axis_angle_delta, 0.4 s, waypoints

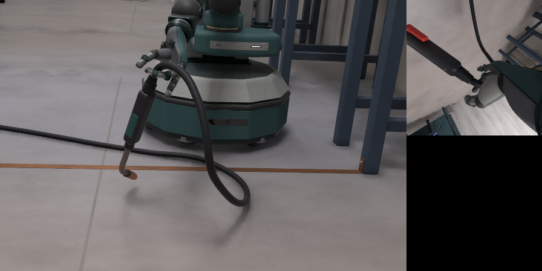R 746 -299 395, 53 -82 -23, 68 57 -47, 47, tips 14 27 124, 24 123 115, 7 54 120. Base. Camera 1890 -353 652, -93 16 -33, 14 99 6

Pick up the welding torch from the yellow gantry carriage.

position: 0.0 0.2 0.2; rotation: 0.97 -0.25 0.00 0.5; gripper: 4.5; thumb: 0.0 0.1 0.0; index: 0.1 0.5 -0.3; middle: -0.1 -0.8 -0.4
base: 0.0 0.0 0.0
